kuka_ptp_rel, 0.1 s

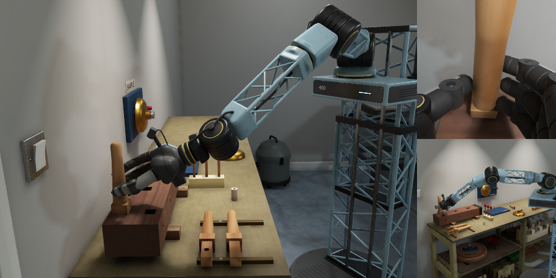R joints -35 78 -34 60 -64 27 -148, 1082 141 1055, 77 -47 -43, -51 -86 2, 34, tips 0 -29 176, 30 23 177, 0 28 178, -30 25 178. Torso joints 721. Camera 1332 1042 1411, -47 -84 -25, -87 50 -2

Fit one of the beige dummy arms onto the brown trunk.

PTP_REL {A1 -0.99, A2 -0.48, A3 -0.49, A4 1.45, A5 -0.29, A6 -0.23, A7 0.98}
GRIP(34.3)
SET_ring({ring_x 0.0, ring_y 1.2, ring_z 0.1})
